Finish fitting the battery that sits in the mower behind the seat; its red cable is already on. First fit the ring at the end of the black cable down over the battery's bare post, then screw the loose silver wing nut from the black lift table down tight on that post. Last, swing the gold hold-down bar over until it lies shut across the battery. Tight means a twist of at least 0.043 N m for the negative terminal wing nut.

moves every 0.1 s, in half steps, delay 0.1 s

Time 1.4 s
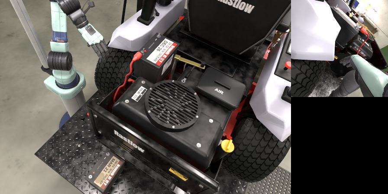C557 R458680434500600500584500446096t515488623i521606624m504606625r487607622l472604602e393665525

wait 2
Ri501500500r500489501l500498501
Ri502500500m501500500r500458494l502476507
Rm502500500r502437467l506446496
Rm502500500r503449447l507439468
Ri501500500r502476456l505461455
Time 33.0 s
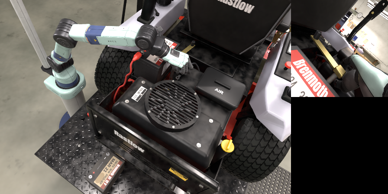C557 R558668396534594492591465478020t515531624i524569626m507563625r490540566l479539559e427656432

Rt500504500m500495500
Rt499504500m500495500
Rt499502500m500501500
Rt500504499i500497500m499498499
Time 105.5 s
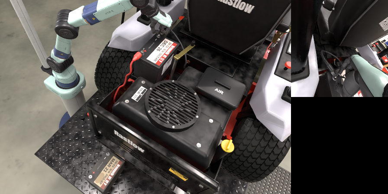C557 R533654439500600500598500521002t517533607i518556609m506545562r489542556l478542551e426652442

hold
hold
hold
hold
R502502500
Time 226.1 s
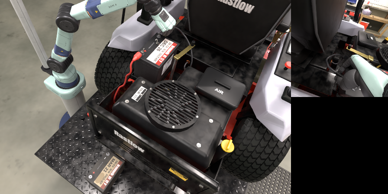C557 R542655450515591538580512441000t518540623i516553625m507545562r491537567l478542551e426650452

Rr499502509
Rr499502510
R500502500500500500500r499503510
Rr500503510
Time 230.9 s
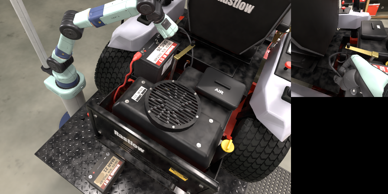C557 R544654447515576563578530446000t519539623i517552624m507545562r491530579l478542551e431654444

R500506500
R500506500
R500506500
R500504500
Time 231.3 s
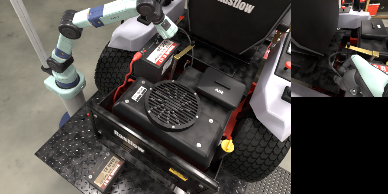C557 R544655447514576563578530446000t519539623i517552624m507545562r491530579l478542551e430653444

hold
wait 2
R500500500502500502500
R500500500508500503500
R500500498512500505500
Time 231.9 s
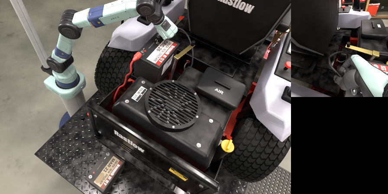C557 R544655447514576564578531446000t519539623i517552624m507545562r491530579l478542551e431654444

R500500498514500505500
R500500498514500505500
R500502500514500503500
R500502500514500505500
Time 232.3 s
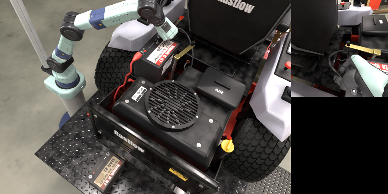C557 R544655447512571569577537448000t519539623i517552624m507545562r491530579l478542551e432655442

R500502498514500505500
R500502498514498505500
R500502498512500505500
R502504500508500505500r500507502
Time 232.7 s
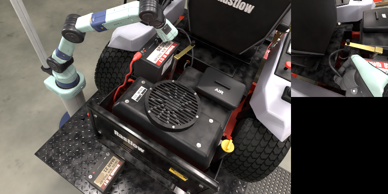C557 R544655447510566575576543452000t519539623i517552624m507545562r491530579l478542551e435657440

R500500502498500498500
Rr500507502
R500504498496500498500r499507502
Rr499506502
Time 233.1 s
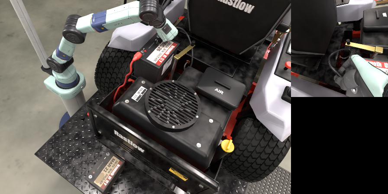C557 R544654447510566574576543451000t519539623i517552624m507545562r491535578l478542551e434656441

Rr499504503
hold
hold
R504508498496498500500
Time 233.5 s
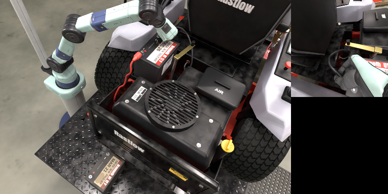C557 R544654447510567574576542451000t519539623i517552624m507545562r491538579l478542551e434656441

R504508500488498497500
R504508500482498496500
R504510502478500496500
R502510500476500498500r501494499
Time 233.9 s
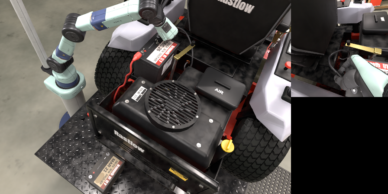C557 R544655447511572568577537448000t519539623i517552624m507545562r490539580l478542551e433655443

R502510500476500498500r500493499
R502510500476500500500r500493499
R500508500476500502500r500498499
R500506502478500502500r500501499
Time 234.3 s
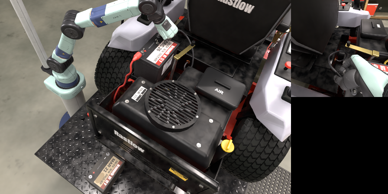C557 R545657447512582557577529443000t519539623i517552624m507545562r490532579l478542551e432654447

R500504500482500502500r501504498
R500502500488500501500
R500502498494500501500r500501501
hold
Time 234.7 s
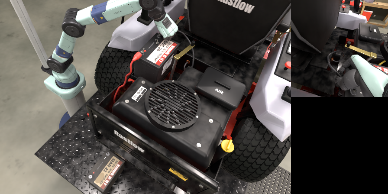C557 R545658447510587548576524440000t519539623i517552624m507545562r491535577l478542551e433654449

hold
Rt495491501i499505500m499498508r499504489l500498506
Rt494483501i498520500
R500500500t493481501i498523500l500499506
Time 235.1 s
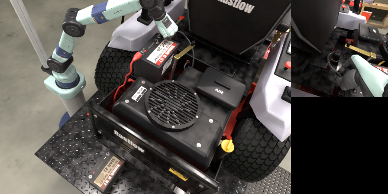C557 R545658447510587547576524440000t518536624i516554624m506544566r490537572l478541554e433654449

Rt497488500i499517500m500500503
Rt500499500i500502501m500500502r500501499
Rt502503500i500496501m500500504l500499501
Ri500495501m500500502r500501499
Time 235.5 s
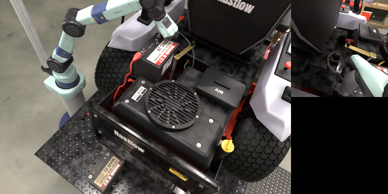C557 R544658447510587548576524440020t514522624i515573625m506543572r490539568l478541558e433654449

Rt501502500m500500502r500501499
Rm500501501l501499501
hold
hold
hold
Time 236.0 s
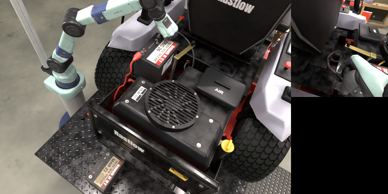C557 R544658447510587548576524440016t515525624i515569626m506544574r490540567l479539560e433654449

R502484498
R502466496
R502450496
R498444498498498500500
R488450495494490499500
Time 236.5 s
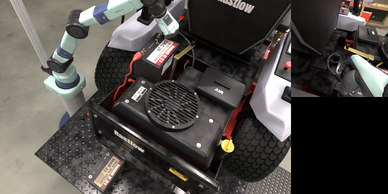C557 R545652446510587548576524440016t515525624i515569626m506544574r490540567l479539560e441659449

R477460490488478497500
R465474483482468494500
R459484482480464494500
R455490482478462494500
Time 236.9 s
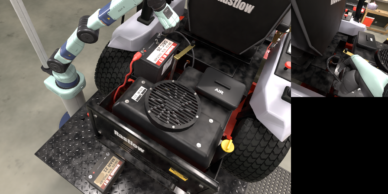C557 R541645444506591542584518449016t515525624i515569626m506544574r490540567l479539560e443660448

R457494482478462494500
R455494482479462492500
R457496482479462492500
R457494482479462492500
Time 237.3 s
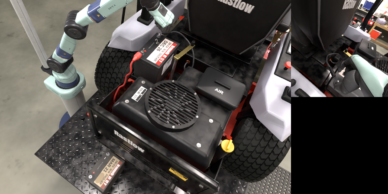C557 R533644440502595530594509468016t515525624i515569626m506544574r490540567l479539560e430653446

R457494482478462494500
R455494482478462494500
R455494482479462492500
R455496482479462492500
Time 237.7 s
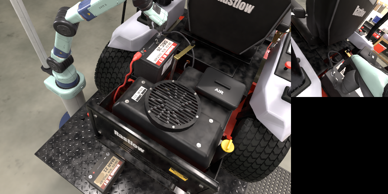C557 R525644437500598518600502490016t515525624i515569626m506544574r490540567l479539560e422650445

R455496482479462492500
R457496482478464494500
R461494484480466494500
R475496490486478497500
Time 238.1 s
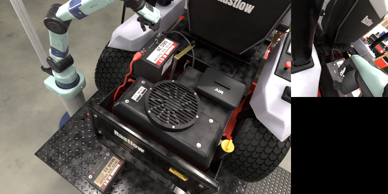C557 R517643433502600505599497513016t515525624i515569626m506544574r490540567l479539560e414647446

hold
hold
hold
hold
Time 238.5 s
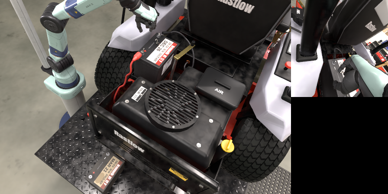C557 R515642432503600501598497520016t515525624i515569626m506544574r490540567l479539560e413647446

Rt504502501i500503500m500500501
Rt528515498i500521499m499502517r500499504l500500501
Rt547534485i501549491m498527545r498509534l499500514
Rt547552468i505560479m496579544r494551553l492521540
Rt521559457i508548476m499599515r493595532l483563538
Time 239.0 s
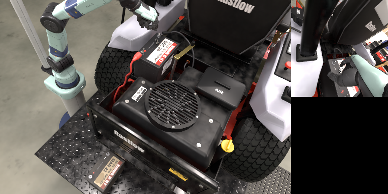C557 R515643432503600501598497520023t562555612i516615619m504571620r488549602l479540577e413647446

Rt494549462i509524483m500582482r494589502l479578513
Rt486529477i507509492r498556478l486562487
Rt494509492i504501499m501511490l496526485
Rt496498505i503495505m500483512r501497502l500505495
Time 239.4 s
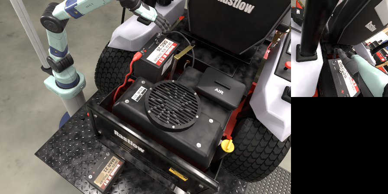C557 R515642432503600501598497520028t559603574i526639601m504652604r482641601l459619589e413647446

Rt493489514i502482514m501425520r503447520l503478513
Rt484482517i502477516m501394484r507404497l513435508
Rt478480516i502482511m501414448r507410455l518421475
Rt482487507r508450441l514444453
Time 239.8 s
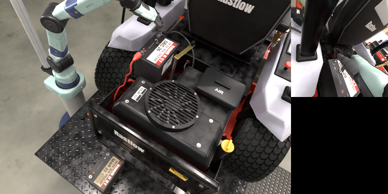C557 R515643432503600501598497520000t544586593i529617618m505545596r488547600l470555597e413647446

R500500500500498500500t489494502i500494503r503490460l507481461
Rt496498499i500495503m500499493r499500489l503500482
Rt500498501m500501494r500501495l501501494
R498506500t500498501i500498501
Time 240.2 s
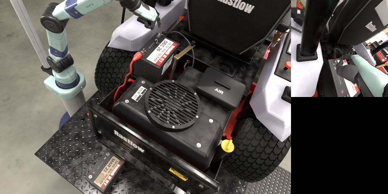C557 R515643432503600501598497521000t533580594i529611621m505539567r490537561l478537556e413647446

R498516500t500498500
R498526500t500499499
R498532498t500500499
R498534498500500498500
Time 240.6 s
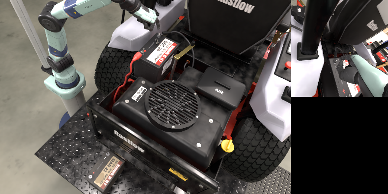C557 R515646432503600501598497521000t533578594i529610621m505541564r491538559l478537554e410646447

R498530498
R500524498
hold
hold
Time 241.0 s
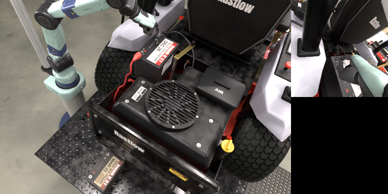C557 R515651432504600501598496521000t533578594i529610621m505541564r491538559l478537554e407645449

R500502500
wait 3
R502502500
R502506500
R502508500
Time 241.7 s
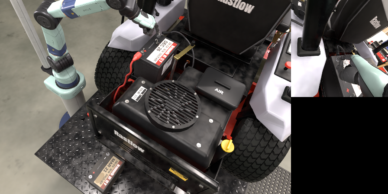C557 R515651432504600501598496521000t533578594i529610621m505541564r491538559l478537554e407645449

R502508500
R502506500
R502506502
R500506502
